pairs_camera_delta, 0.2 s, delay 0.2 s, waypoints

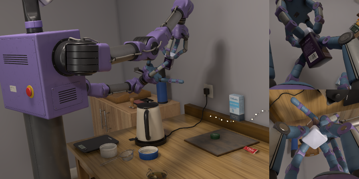R 198 -193 1820, -18 85 49, -88 -37 31, 41, tips 0 -28 178, 30 1 178, 0 32 178, -30 1 178. L 184 -153 1846, 65 -49 -58, -45 37 -81, 37, tips 0 28 178, 135 0 167, 0 -29 178, -135 0 167. Camera 686, -9 -97 -21

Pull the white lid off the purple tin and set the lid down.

R: position x=+5 y=-25 z=-14 rotation rx=+0.0 ry=+0.0 rz=-0.1 grip=-15 thumb thumb_x=+0 thumb_y=+36 thumb_z=-25 index index_x=-52 index_y=-1 index_z=-41 middle middle_x=+0 middle_y=-52 middle_z=-41 ring ring_x=+52 ring_y=-1 ring_z=-41 | L: position x=-1 y=+2 z=+1 rotation rx=+0.0 ry=-0.6 rz=+0.0 grip=-14 thumb thumb_x=+0 thumb_y=-36 thumb_z=-25 index index_x=-7 index_y=+0 index_z=+5 middle middle_x=+0 middle_y=+51 middle_z=-41 ring ring_x=+7 ring_y=+0 ring_z=+4
